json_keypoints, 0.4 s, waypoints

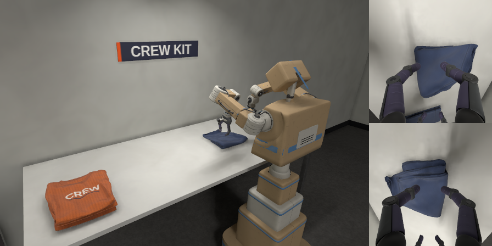R 443 -134 931, 23 3 -97, -97 3 -23, 44, tips 0 -31 146, 0 30 146. L 445 81 932, 23 -4 -97, 97 -1 23, 42, tips 0 29 146, 0 -29 146. Base. Camera -679 1197 1633, 77 -52 -37, -56 -83 1
{"right": {"points": [415.3, -137.8, 1048.2, 474.0, -134.8, 938.8, 411.5, -132.9, 924.1], "thumb": [0.0, -30.6, 145.9], "index": [0.0, 30.1, 146.2]}, "left": {"points": [418.0, 85.3, 1048.9, 475.3, 80.5, 939.1, 415.1, 81.1, 925.1], "thumb": [0.0, 29.5, 145.9], "index": [0.0, -29.0, 146.5]}, "base": [0.0, 0.0, 0.000]}

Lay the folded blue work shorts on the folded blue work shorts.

{"right": {"points": [398.7, -126.0, 1018.7, 451.4, -121.7, 906.3, 388.1, -120.1, 895.0], "thumb": [0.0, -30.9, 145.9], "index": [0.0, 29.7, 146.3]}, "left": {"points": [402.0, 76.3, 1019.5, 453.2, 70.1, 906.9, 392.5, 70.3, 896.2], "thumb": [0.0, 29.3, 145.9], "index": [0.0, -28.7, 146.5]}}
